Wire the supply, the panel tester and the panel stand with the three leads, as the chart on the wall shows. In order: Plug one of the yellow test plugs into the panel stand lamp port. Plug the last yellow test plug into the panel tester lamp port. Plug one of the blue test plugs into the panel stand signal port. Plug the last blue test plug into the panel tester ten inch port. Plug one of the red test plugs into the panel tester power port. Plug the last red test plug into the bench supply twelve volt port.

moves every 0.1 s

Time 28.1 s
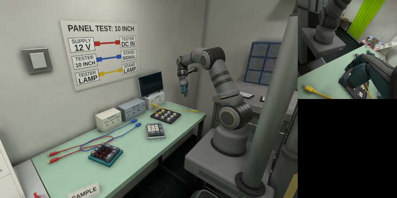C522 R557585472526596488458500409014t513521604i513558605m506537562e569524428

R537532503491487481500
R521537511493490484500
R507539517495492488500e481529525
R498537519
R494532517499497496500
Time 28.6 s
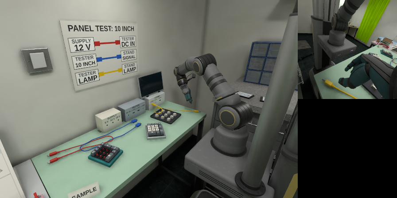C522 R564598477544589485469500405014t513521604i513558605m506537562e564532436

R494525514
R496516509
hold
hold
R500501501
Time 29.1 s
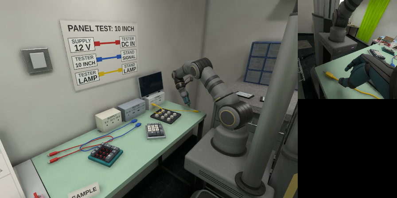C522 R562604480545588486470500405014t513521604i513558605m506537562e562538440

hold
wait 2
R507507498
R515515495
R522523493
R524527492
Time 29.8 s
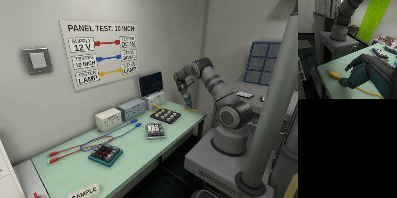C522 R567608478545588486470500405014t513521604i513558605m506537562e563538440

R521525493
R516521494
R510513496
R506507498
hold
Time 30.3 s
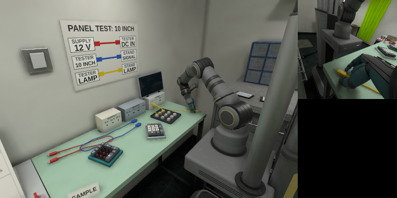C522 R572614477545588486470500405013t513521604i513558605m506537562e564538441

Rt500502500i500499500
Rt500504500i500496500
hold
Rt500504500i500496500
Rt500504500i500496500
Rt500505500i500496500
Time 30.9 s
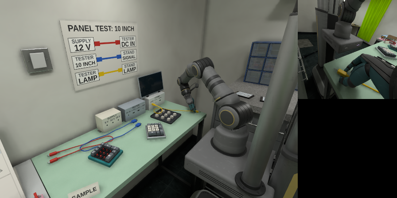C522 R572614477545588486470501405009t513523605i513553605m506537562e564537441

Rt500505500i500496500
R500502499t500506500i501496500
Rt500507499i501496500
Rt500508499i501495500
Rt499508499i500497500
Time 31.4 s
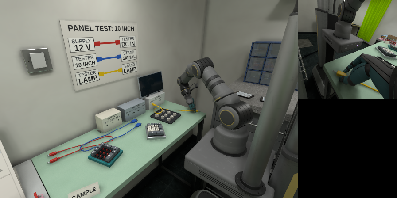C522 R572614477545588486470501405004t514526605i514548606m506537562e564537441

Rt499508498i500496498
Rt500513496i501491496m500500497
Rt500517494i502487495
Ri502488495
Rt500517494i502487495m500500497
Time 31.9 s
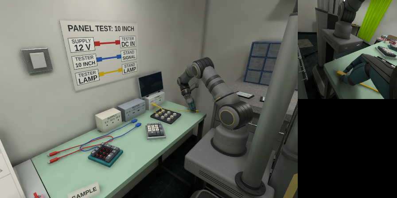C522 R572614477545588486470501405002t514527605i514547605m506537560e564537441

hold
Rm500500497
hold
Rm500500497
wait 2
Rt500516495m500500498e492503498
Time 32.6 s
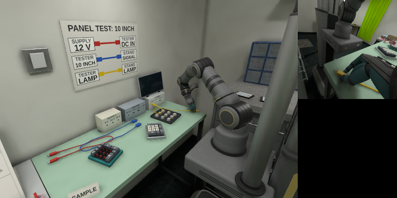C522 R572614477545588486470501405002t514528605i513547605m506537554e564537441

Re485506497
Re479508495
R500501499e478510495
R499491499e483504493
R498479499e491496491
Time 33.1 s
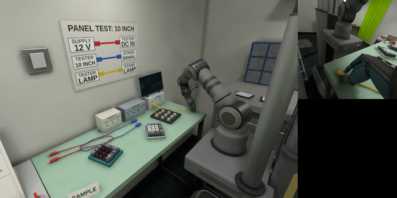C522 R572614477545588486470500405002t514528605i513547605m506537553e558540439

R494466498500504500500t500514495i502489495m500501500e498489489
R490459496500510500500t500510497i502492497
R487459495500518500500t500508498i501494498
R485462494500525500500t500507498m500500501
R484465493500533500500t500509497i501491497
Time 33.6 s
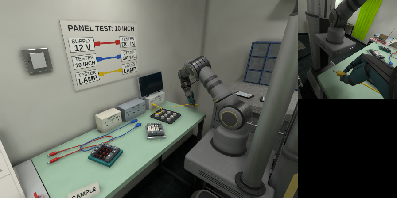C522 R568601475542588480457501410002t512528605i514548605m506538553e559535436

R483467493500540501500t501510497i502490497
R481468491500545501500t501511497i502488496m500500499
R479468491500548501500t502513496i502487495
R477469489500549501500t502514495i502486494
R475471488500550501500t502515495
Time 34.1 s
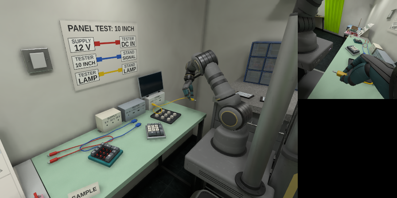C522 R561589471526589462416501446002t512528605i514547605m506538553e564527431

R474473486500550501500
R472475484500550501500
R471478482500550501500
R470481481500550501500
R469484480500550501500
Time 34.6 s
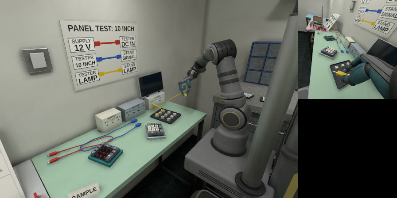C522 R549580465498590455400501507002t512528605i514547605m506538553e575515412

R468487479499550501500
R467490479500550501500
R466492479500550501500
R464495480501550500500
R463498482502550500500
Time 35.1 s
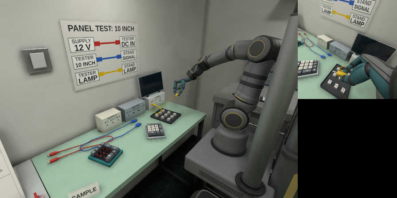C522 R536577457472589464424502565002t512528605i514547605m506538553e601513390

R463503486502551500500t504515495
R463508489502551500500
R465513494502549500500
R466517497501546500500e451502468
R468520500501544500500e442505472
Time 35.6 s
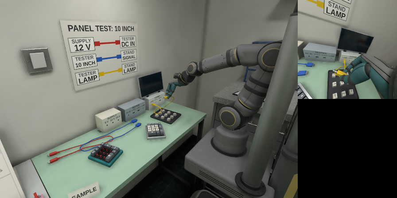C522 R523579453458590490478501598002t514528605i514547605m506538553e596515374

R470523502501543501500e434509475
R472525505501543501500e426515476
R473529507500545500500e419523479
R474532509499546500500e416531484
R476534510499544499500
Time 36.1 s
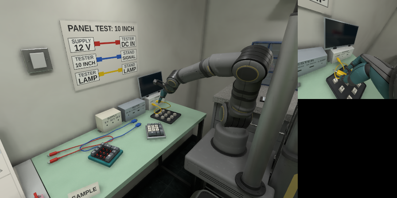C522 R512587456459590515533500594002t514528605i514547605m506538553e570521364

R477533511499540499500
R478533512499534499500
R477532513499527500500
R475533516499519500500
R474531518499511500500
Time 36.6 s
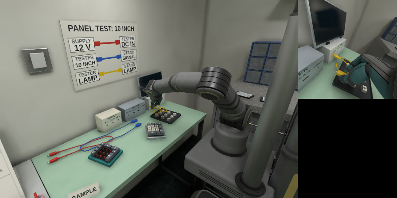C522 R504599460470590530570500571002t514528605i514547605m506538553e546535365

R476525518
R480517516
R488509511
R493504507
Rt501511497i501491497
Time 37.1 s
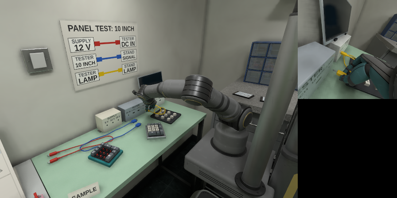C522 R497606465472591531573500568002t514528605i514547605m506538553e537541371

Rt500507498i500494498
Rm500500501
hold
hold
R500499503502499501500
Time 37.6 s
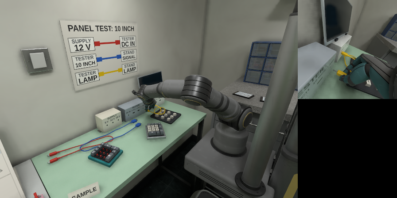C522 R496606466471591531573500568002t514528605i513548605m506538554e537541371

R499499505503499502500
R498499506503499502500
R498499506502499502500m499499501
R497499505
R497499505
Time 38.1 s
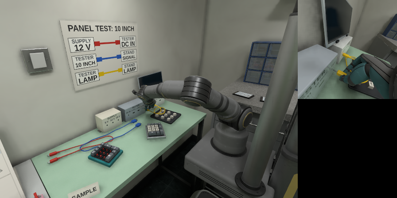C522 R495606467469589533572500569002t514528605i513548605m505537554e536542371

R497500504
R497500505
R497500504
R496500504
hold
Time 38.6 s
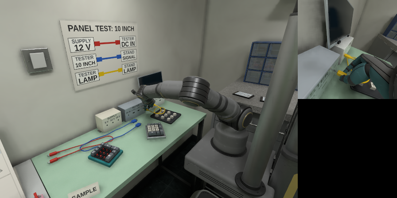C522 R494606469469589533572500569002t513528605i513548605m505537554e535542372

hold
Rt501508498i501491497
Rt502510497i502489496m500501499
Rt502511497i502488496
Rt502512496i503487495
Rt502514496i503486494m500500499
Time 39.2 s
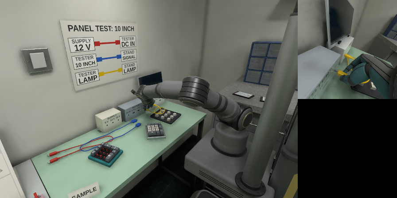C522 R494606469469589533572500569002t513528605i515548606m505538554e535542373

Ri502485494
hold
hold
hold
R498500502t502518493i503483492
R497500502t504527488i506474486
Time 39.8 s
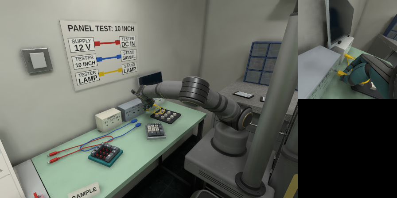C522 R494606469469589533572500569001t513528605i514547605m505538553e535543373

R495500503t504530486i505471483
R494501503i504470482
R494501503t505529486i506471483
R494501503
R494500503
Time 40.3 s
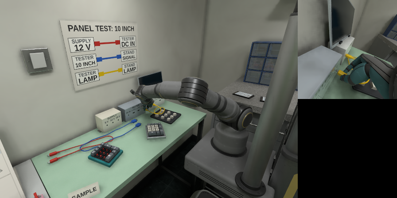C522 R493606469469589533573500569001t513529605i513547605m505538553e534543374

R493500504
R492500504
R492501504
R491501504
R491501505
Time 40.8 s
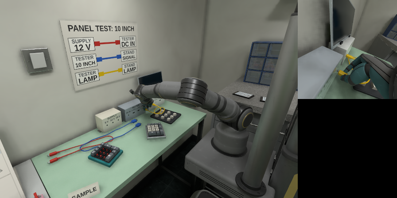C522 R492606469469589533573500569000t511530604i513548605m505538553e534544374

R490501505
R491501506t505529485i506471483
R491501505
R492501504
Rt508527487
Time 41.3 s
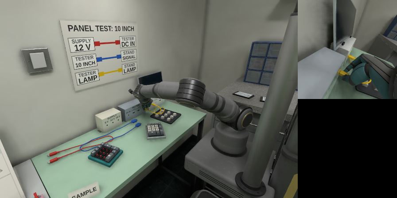C522 R490606471469589533573500568000t508532603i513550606m505538553e533545376

hold
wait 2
R496501503
R499501503
R501501503
R503501502
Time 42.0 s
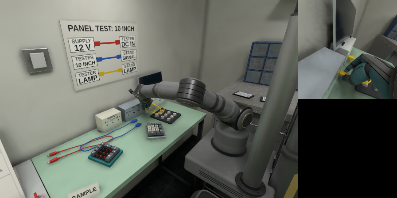C522 R491606471469589533573500569000t509532604i513549606m505538553e533544375

R503500502
R503500501
Rt508528486i506470483
hold
hold
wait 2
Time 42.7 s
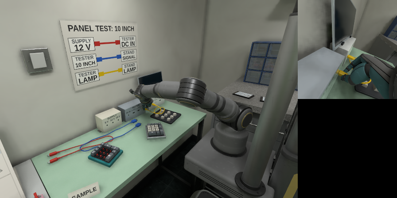C522 R491606471469589533572500569000t511531604i514548605m505538553e534544375

Rt504515494i503484493
Rt500501500i500500501
Rt500499500i499501500
Rt500499500i498501500
Rt500499499i499502499
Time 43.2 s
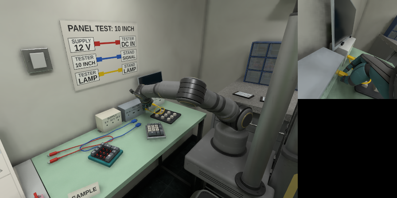C522 R492606471469589533572500569004t510528605i514550606m505538553e534544375

Rt500498499i499503499
R501500501t501494500i499506500m500499503
Rt502494500i499505500m500498504
Rt502496501m500499506
Rt501499501m500500504
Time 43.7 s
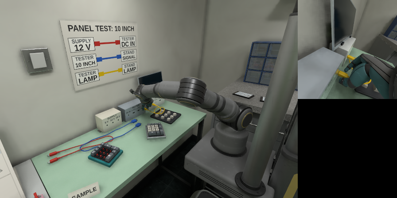C522 R492606471469589533572500569012t512522604i513556605m505536558e534544375

Rt501501500m500500502
Rm500500502
hold
Rm500500502
Rm500500502
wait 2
R505490496m500501501
R509481492499499500500e513485493
R512475489499495499500e519477492
